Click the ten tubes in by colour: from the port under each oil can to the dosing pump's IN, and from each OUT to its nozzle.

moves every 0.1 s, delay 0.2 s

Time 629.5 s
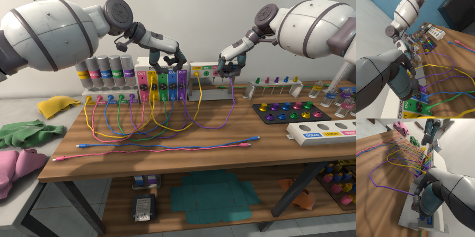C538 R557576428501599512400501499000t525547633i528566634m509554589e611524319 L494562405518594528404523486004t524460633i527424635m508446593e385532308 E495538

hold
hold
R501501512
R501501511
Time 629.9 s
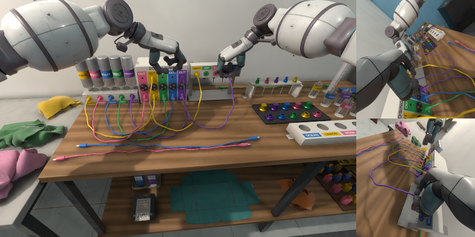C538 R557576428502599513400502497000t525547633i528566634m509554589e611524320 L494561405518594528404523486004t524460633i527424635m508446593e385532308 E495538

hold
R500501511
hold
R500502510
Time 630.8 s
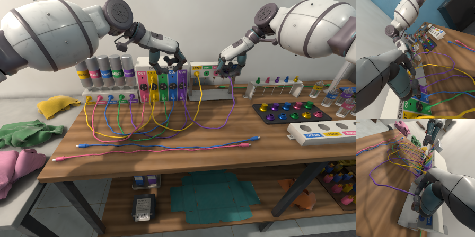C538 R557575427502599514400502498000t524545633i527571635m509554591e613523317 L494562405518594528404523486004t524460633i527424635m508446593e385532307 E495538

R500499495i500502500e504495497
R501497494
R501495493
R501490490
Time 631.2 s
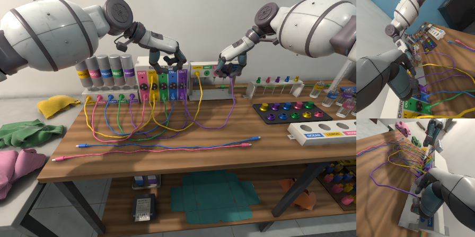C538 R557575425502599513400502498003t524541634i527575635m509554593e614522316 L494562405518594528404523486004t524460633i527424635m508446593e385531307 E495538

R502483488t500499500i500501500
R501475484
R502472481 L499500499
R503481484500502500500e515489488 L494500496499498500500
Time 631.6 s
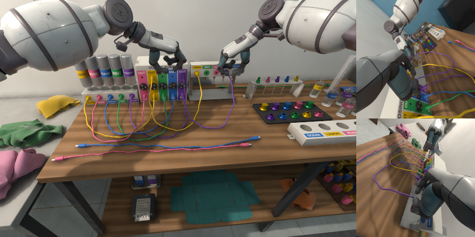C538 R558568420502599513400502498004t524541634i527576635m509554593e620519313 L494562405518594528404523486004t524460633i527424635m508446593e385531307 E495538

R504494488499505501500e515494488 L488500492498494499500
R505501486498510501500e520496484 L478500487497489499500
R507500482498514501500e527496477 L470502482496486500500
R508498478499516502500e531495472 L465499478496483500500
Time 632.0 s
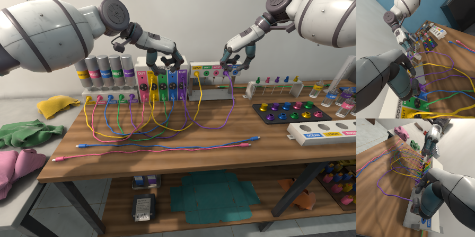C538 R559564413502599512400502506005t524540634i527576635m509554593e627516307 L489563402516595526405523477004t524460633i527424635m508446593e379530302 E495538

R510499476499517502500 L463500476495482499500
R510500476499517502500 L462501476495482499500e467487467
R509500477499517502500 L463502477495482499500e470486467
R510502476498517501500 L463502478495482500500e473486468
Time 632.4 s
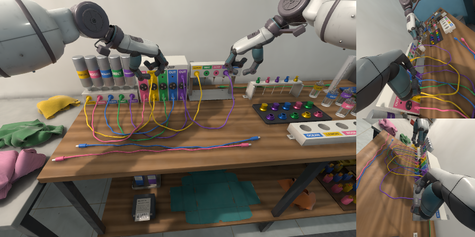C538 R563563404503599510405500530005t524540634i527576635m509554593e640514295 L473563392511597524415521452004t524460633i527424635m508446593e364524290 E495538

R510501476499517501500 L462502477495482500500
R509502476499517502500 L462502476495482500500
R509505476498517502500 L461506476495482500500
R510508476498517502500e520510474 L461508476495482500500e479499469
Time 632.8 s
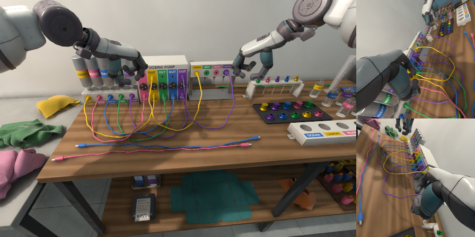C538 R567564394503600508416499554005t524540634i527576635m509554593e649513283 L457564382506598519431518430004t524460633i527424635m508446593e353520275 E495538

R510511475499517501500 L460511476495482500500e480500467
R511513474499517501500 L461511475495482499500e481501466
R510511474499517501500e517515475 L460512475495482500500
R510511474498517502500 L460512475495482500500
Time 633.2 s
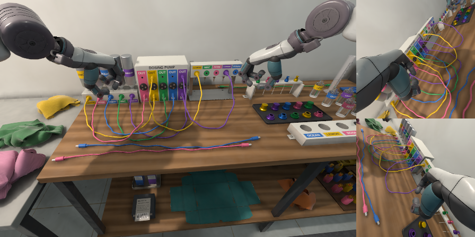C538 R571568383503600505432498573005t524540634i527576635m509554593e658516271 L440568371502599514452513413004t524460633i527424635m508446593e344521261 E495538

R510512475498517501500 L460512476495482500500
R510514476498517501500 L461514476495482500500
R509516477499516501500 L463515478495483500500
R508522480499514501500 L468521481495485500500
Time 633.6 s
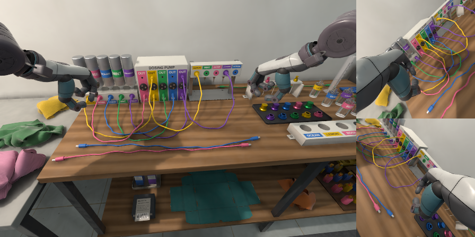C538 R576573372501600503452498588005t524540634i527576635m509554593e664522261 L423573361500600507477507403004t524460633i527424635m508446593e337524247 E495538

R506529483498512501500 L474528484495486500500
R505534488498510501500 L481535488496489501500
R504535492499509500500 L486536492497491501500e497507493
R502529494500507500500 L491529495498493500500e499503497
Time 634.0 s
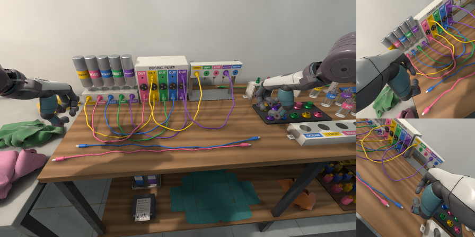C538 R579585365500600501470499595005t524540634i527576635m509554593e667528255 L411585353500600501498501400004t524460633i527424635m508446593e334529239 E495538

R501519496500504500500 L494518497499496500500
R501509498 L497509498
hold
hold
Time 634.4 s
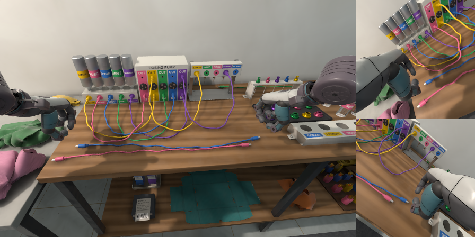C538 R579593363500600501476499597005t524540634i527576635m509554593e667529254 L408593351500600499505499400004t524460633i527424635m508446593e333530237 E495538

hold
R494506498500498497500e497496506 L507506500500499503500
R486512497500495495500e494494514 L515513500500499505500
R479519496500492492500 L523521501499499508500
R477522495501491491500 L525525502499499509500
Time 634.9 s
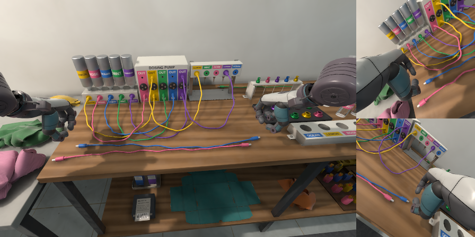C538 R579595362501600501475500597005t524540634i527576635m509554593e667529255 L409594351498600499505499400004t524460633i527424635m508446593e334530239 E495538

R480523495501492492500 L523524502500500508500
R485521495500494494500 L517522500500500506500
R491517497500497496500 L509518499
R497515499 L503516499
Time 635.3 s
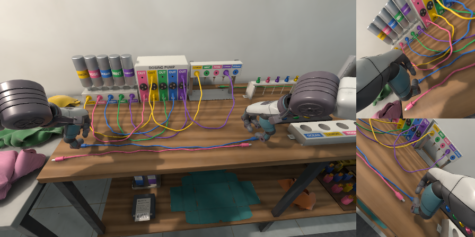C538 R569604360514599502463503593005t524540634i527576635m509554593e662528266 L419605351486599498506499400004t524460633i527424635m508446593e339532254 E495538

R500511500 L500511500
R501508500 L500507500e501498502
Ri499501501e501498501 L500504500e501498501
hold
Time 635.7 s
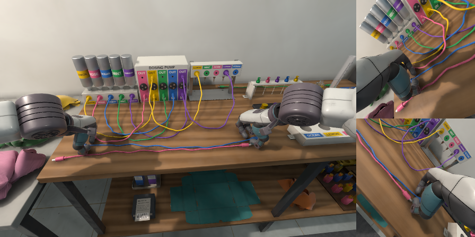C538 R568610360516599503462504592004t524540634i527576634m509554593e661530268 L420611351484599498506499400004t524460633i527424635m508446593e340533256 E495538

Li499499501
Rt500502500i500500502 Lt500498500i500501501
Rt500506499i500497501 Lt500495500i500504501
Lt500495500
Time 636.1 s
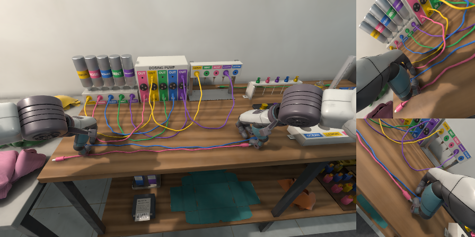C538 R568610360516599503462503592004t524540634i527576634m509554593e661529268 L420611352485599499506500400004t524460633i527424634m508446593e340533256 E495538

Rt500504500i500496501 Lt500496500i500504501
Rt500503500i500496501 Lt500497500i500504501
Lt500497500i501504501
Rt500503500i500496501 Lt500497500i501504501
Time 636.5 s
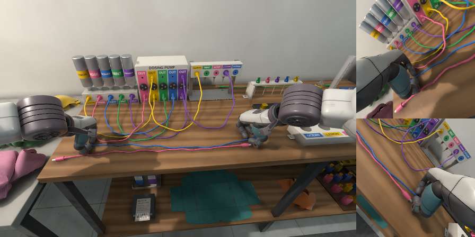C538 R568610360516599503462503592000t524546633i527572634m509554593e661529268 L420611352485599499506500400000t524455633i527428635m508446593e340533256 E495538

Rt500503500i500496501 Lt500496500i501504501
Rt500504500 Lt500496500i500505500
Rt500504500i500496501 Lt500495499
Rt500500499i501495500 Lt500496497i500504498
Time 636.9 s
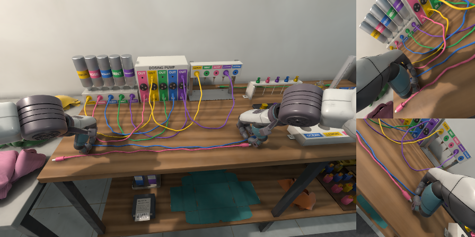C538 R568610360516599503462503592000t524548634i527569635m509554593e661529268 L420611352485599499506500400000t524452634i528432636m508446593e340533256 E495538

Rt501504497i501496498m500500499 Lt501495497i501504498m501500498
R501505499m500500498 L500502500
R500501498m500500497 L501498500m500500497
R499495498t500505498 L502493500
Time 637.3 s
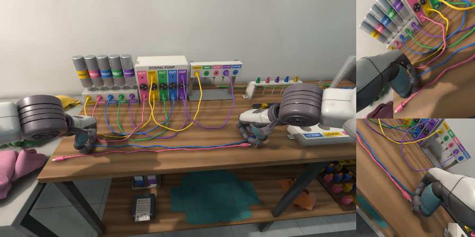C538 R568610360516599503462503592000t524548634i528568635m509554592e661529268 L420611352485599499506500400000t524452634i528432635m509446592e340533256 E495538

R497482499 L504481500
R495470500500499500500i500497499 L507470500500502501500m500500499
R497464501501496500500m500500499e502490495 L510465499499506501500m500500499e502485502
R500464501502493501500m500500498e504490490 L513464499499510501500e501484501
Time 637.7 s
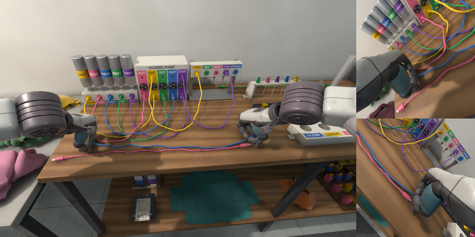C538 R567605360516599503462504592000t524548633i528568635m509554590e661527267 L421605351484599499506500400000t525452634i528432636m508446590e340531256 E495538

R503466502503491501500 L516465500499514501500m500500499e501485500
R505468503503489501500 L517468499498517501500
R507468504504487501500 L517469500498519501500
R507469504504487501500 L517469500498519501500
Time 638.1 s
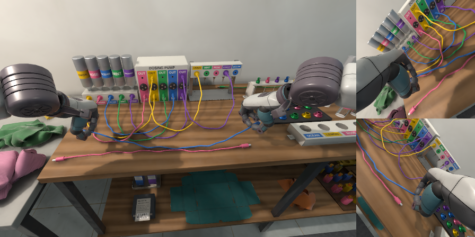C538 R567591361515599508452500588000t524548634i527569635m509554588e663524262 L427591352483598500489498401000t525452634i528432636m508446588e341525256 E495538

R507470505504487501500 L519470503498519501500
R506471509503486502500e503504493 L522471508498519502500e509483513
R506475517502485502500e500504501 L528476516498519502500
R506480524502484502500m500500501e497499507 L535479524499519501500
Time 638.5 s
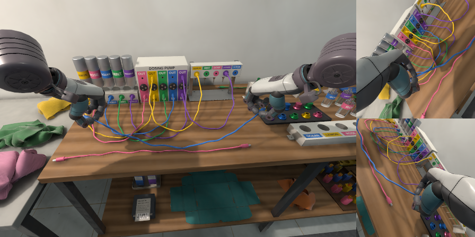C538 R570577363511598517436495577000t524548634i527569635m509554588e666525257 L435578353481598503462495408000t525452634i528432636m508446588e343520259 E495538

R505481529503483501500 L539482530499519501500
R504482529503482501500 L540482532499519502500m500500501
R504482529502482502500 L540483531499518502500
R504485530502483502500 L540485531500518501500e531493537
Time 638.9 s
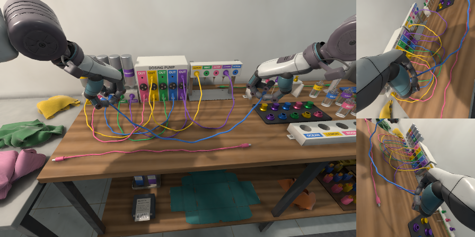C538 R572567373505597522419491559000t524548634i527569635m509554589e663523262 L450568363479598507438492422000t525452634i528432636m508446588e353513274 E495538

R503490531503484502500 L539491532501518499500e530498534
R501496531503484502500 L539497533502518497500e529504532
R499502532502485503500 L538505534503517496500e527512530
R498504533502485504500 L537507535504516495500e527516529
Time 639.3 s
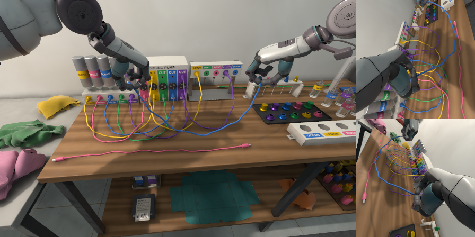C538 R573562386496597525408487537000t524548634i527569635m509554589e658523272 L467563377481597512419491442000t525452634i528432636m508446589e367512290 E495538

R498506532502486504500e489506518 L537509535504516495500e528519528
R498506532502486503500 L537509535504516494500e530522528
R498505532502486503500 L535509533504515494500e530525526
R497507531502488503500 L531511532504514493500e529525523
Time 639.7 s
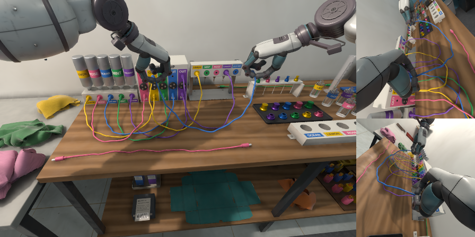C538 R572563399485595526403480516000t524548633i527569635m509554589e650525285 L484566391491598520407499463000t525452634i528432636m508446589e380519302 E495538

R498510528502492502500 L521513530504511490500
R498513523501495501500 L510514524504508488500
R498512517 L501513517504505489500
R498508511 L498509511503503491500
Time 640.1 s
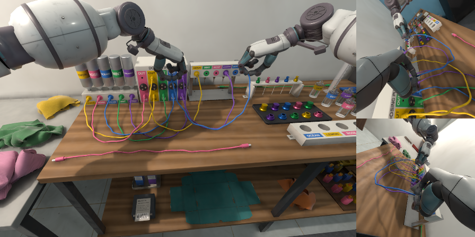C538 R570566411477594525403477500000t524548633i527569635m509554589e642528295 L496570404505597524403510480000t525452634i528432636m508446589e388528309 E495538

R500504505500500499500 L498505504502501495500
L499501501501500498500
Rm500500499 Lm500500499
hold
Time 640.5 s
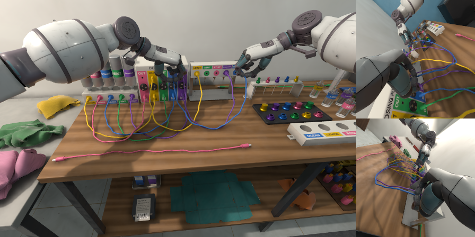C538 R570571416477594524403477498000t524548633i527569635m509554589e637530300 L497574409518594527404523486000t525452634i528432636m508446589e388539309 E495538

hold
hold
hold
hold
R499503503498501497500 L500503503498499502500m500500499
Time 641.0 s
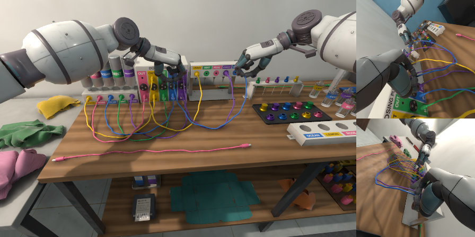C538 R570570416477594525403477498000t524548633i527569635m509554588e637530300 L496574409518594527404523486000t525452634i528432636m508446588e388539309 E495538

R498506506497501494500 L501506507496498505500
R497508508496501493500 L501507509495498506500
R499508508496502493500 L500507509495497507500
R498508509496502493500 L501508509496497507500
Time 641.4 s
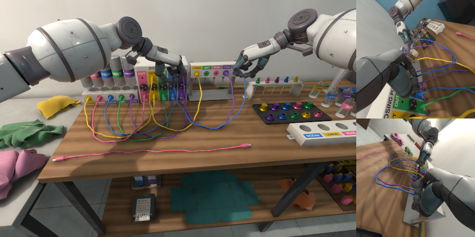C538 R570573418483596521401483500000t524548633i527569635m509554588e634529303 L496576411513596523403517483000t525452634i528432636m508446587e392537311 E495538

R498508510496502494500 L501507510497498506500
R498506509498501496500 L500506509498499503500
R499503508 L499504508499499501500e507497504
R500500506e494499505 L499501506
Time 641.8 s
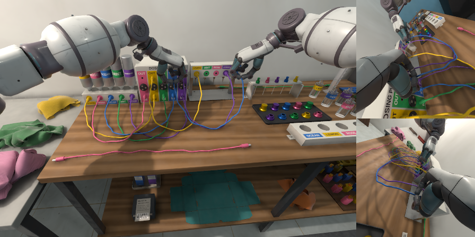C538 R569576422492598516400491503000t524548634i527569635m509554588e627527308 L496579415505598519403509479000t525452634i528432636m508446587e399535315 E495538

R500499505e494498505 L499499505
R499498505e495496502 L500498505
R499501504 L500501504
R500501504 L500501504
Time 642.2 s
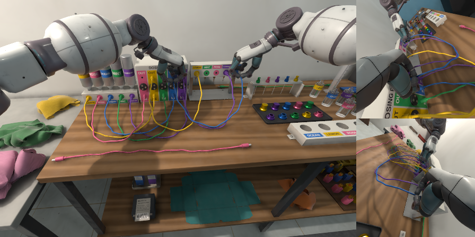C538 R569576424492598517400491503000t524548634i527569635m509554588e625527310 L496579418504598518403508478000t525452634i528432636m508446587e401534316 E495538

R500501503 L500500503
hold
Ri501496499m500500499 Li500504498
Rt501506497i501495498
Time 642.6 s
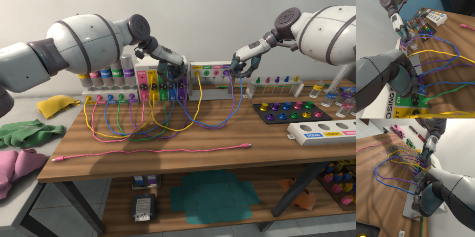C538 R569576425492598517400491503000t524548634i527568635m509554588e624527311 L496579418504598518403508479000t525452634i528432636m508446587e402534316 E495538

R500500501
Rt501507497m500500499 Lm500500501
R500500503i501494497 L499500502
R500501504t500504498i500497499 L499501504
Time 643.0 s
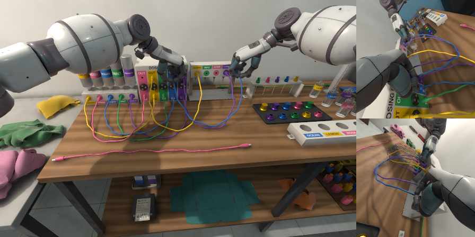C538 R569576425492598517400491503000t525549634i528568635m509554587e624526311 L496579418504598518403508479000t525452634i527432636m508446587e402534316 E495538

R500501504m500500501 L499501505
R499501504m500500502 Lm500500501
R499501504t500505498 L498501504
Rt500506497i501496498
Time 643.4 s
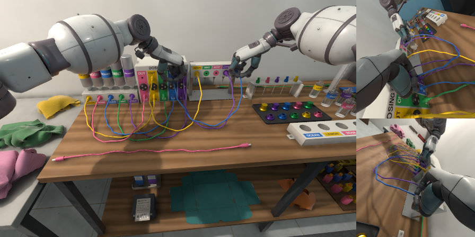C538 R569576426492598517400491503000t525548634i527568635m509554587e623527312 L496579419504598519403508479000t525452634i527432635m508446588e402534317 E495538

hold
Rt500507497i501495498
Ri501495497m500500499
R499501504500499499500t501508496i501494497 L499501504500501501500
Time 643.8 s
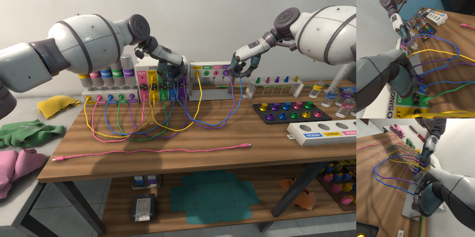C538 R569576426492598517400491503000t525549634i528568635m509554588e622527312 L495579420504598519403508479000t525452634i527432635m508446589e402534317 E495538

R499500505500498498500 L499500506500503501500
R498500507500497498500t500505497i500497498m500500499 L499500507499504501500t500495498
R499501509499497499500t500504498i500497499 L498501509499503502500
R499502511499498499500m500500501 L498503511499503502500
R498503512500498499500 L497504512
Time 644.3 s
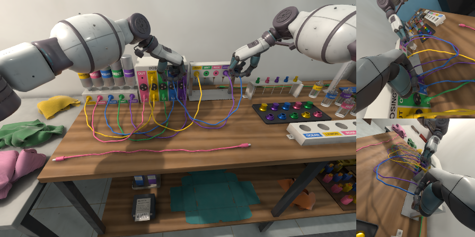C538 R569575428493598517400493500000t525549633i528568635m509554587e619527315 L495578421504598518402507483000t525452634i527433635m508446589e406534318 E495538

R498504513500498499500 L496504513500502500500
R498504512499498499500 L496504512
Ri501495497 L497503510499501501500
Ri501496498m500500499 L497502507499500501500m500500499
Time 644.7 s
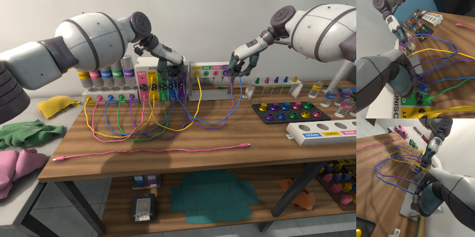C538 R569575430494598517400494497000t527548633i527569636m509554588e614527318 L495578423503598518401505487000t527452634i527432636m508446589e409535320 E495538

Lt498495497i501506497
R500502507
Lt499494497i502507496m500500499
hold
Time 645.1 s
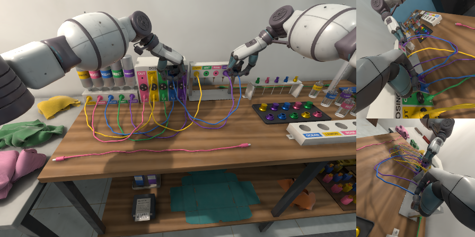C538 R569575430494598516400495496000t527548633i528570636m509554587e614527318 L495578423502598518401504487000t526452634i527431636m508446588e410535320 E495538

Rt498506497i500494497 Lt499493497i501508496m500500498
R501502508 L497502507t499492496i501509495
R501501509t499507497i501493496m500500499 L496502508
R500500509
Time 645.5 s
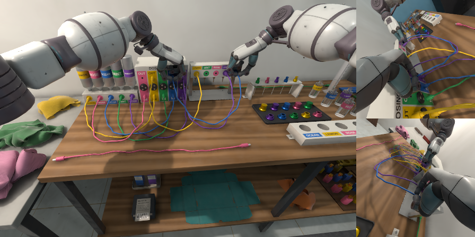C538 R569575430494598516400495496000t526549633i527570636m509554587e614527318 L495578423502598517401504487000t526452634i527431636m509446586e410535320 E495538

Rt499508497i501492496m500500499 L497501508t499490495i502511494m500500499
R499501509 L497502508
R499502508t499508496i501491495m500500499 L498503507m500500498
R500501505t499505497i501494496m500500501 L499502504t499494496i501507495m500500501
R500500502t498498499i500500498m500500504 L500502500t498501498i500500498m500500505
R500500500t498493500i499505499m499500507 L501501498t498506500i499495499m500500507
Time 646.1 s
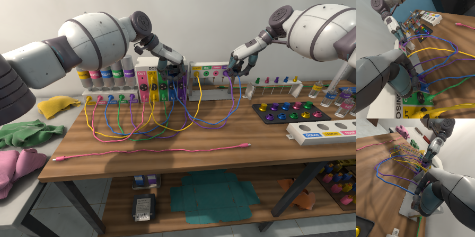C538 R569575430494598517400495496000t526549633i528570636m509554586e614527318 L495578424502598518401504487000t527452634i528431636m509446585e410535320 E495538

R500499499t498493500m499500503 L500501497t498507501i499494500m500500506
R500499496t498493501i499505501m500500504 L500500496t498507501i498494500
R500500493i499504501m500500502 L501500493t499503500i499498500
R501498490t500499500i500501500 L502498491m500500501e492496497
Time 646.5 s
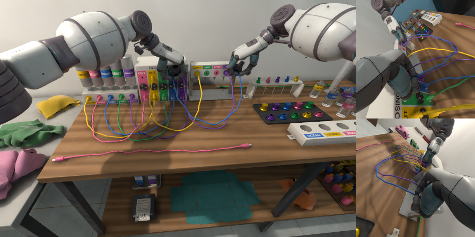C538 R569575429494598516400495496001t525543633i527574635m508554591e616527316 L495579422502598517401504487001t525457633i527426635m509446592e408534318 E495538

R501495489t500501500e512494491 L501495489t500499500e490494496
R501489488i500499500 L500489488e489493495
R501483486t500499500i500501500 L500482487t500501500i500499500e489490494
R502476483t500499500i500501500 L501476484e489487494
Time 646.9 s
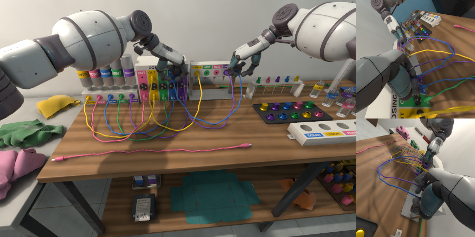C538 R569574425494599516400495496004t524541633i527576635m508554593e621524312 L496577418502598517401504487003t524459633i527425635m509446593e404532317 E495538

R501471481 L501471481e487485493
R501482483499502500500 L496481482499497500500e483488491
R500493487499505500500 L488492486499494499500
R500501487498510501500 L476499484499489499500
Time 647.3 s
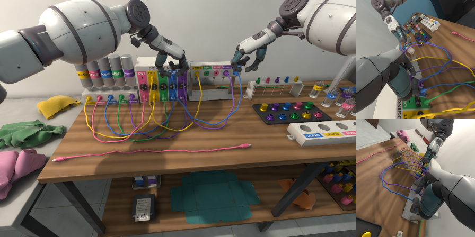C538 R570565419495598516400495496005t524540633i527576635m508554593e627521308 L496569412502598518401505487004t524460633i527424635m509446593e400528315 E495538

R499501482498513501500 L468498478498485498500
R499500476498515501500 L463496472498483498500e453490469
R499498473499516501500e528494471 L460496469498482498500e454487466
R499499473498517501500e526493471 L460497469498481499500e456488464
